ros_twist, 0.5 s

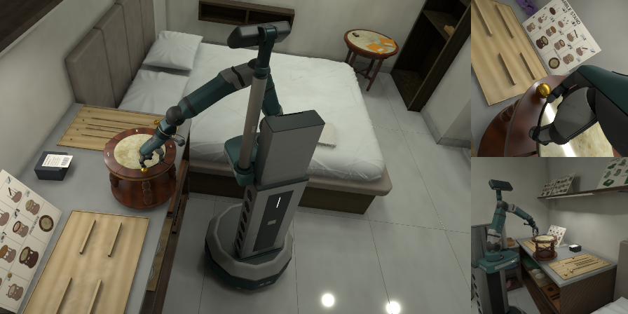R -11 565 1041, 0 -2 -100, -10 100 -2, 31, tips 15 14 124, 15 77 125, 6 43 74. Base. Camera -960 663 2048, 63 -31 -71, -34 -93 11

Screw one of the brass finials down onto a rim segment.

twist: {linear: {x: -0.008, y: -0.012, z: 0.000}, angular: {x: 0.00, y: 0.00, z: 0.01}}
gripper: {position: 0.031}
thumb: {thumb_x: 0.000, thumb_y: 0.000, thumb_z: 0.000}
index: {index_x: 0.001, index_y: 0.005, index_z: 0.000}
middle: {middle_x: 0.000, middle_y: 0.000, middle_z: 0.000}
cmd_vel: {linear: {x: 0.000, y: 0.000}, angular: {z: 0.000}}
